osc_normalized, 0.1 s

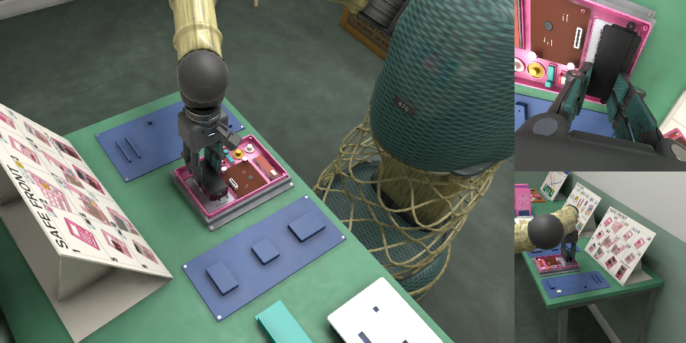R 693 -113 62, 1 0 -100, 100 -3 1, 32. Camera 1017 394 799, -43 -46 -78, -79 60 8

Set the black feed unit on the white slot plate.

[-0.001, 0.014, -0.015, 0.000, 0.000, 0.000, 0.58]
